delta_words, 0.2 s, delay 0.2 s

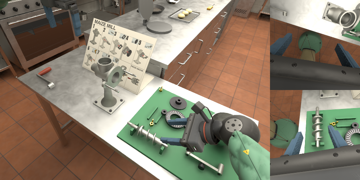R 135 478 309, -68 62 39, 44 -8 89, 64. L -234 242 562, 0 100 0, 87 0 -49, 110. Base. Camera 620, 3 69 73, 100 -4 0

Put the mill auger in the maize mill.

R left 26 down 28 away 18 tipnear 1 cw 10 tipleft 7 B500500500
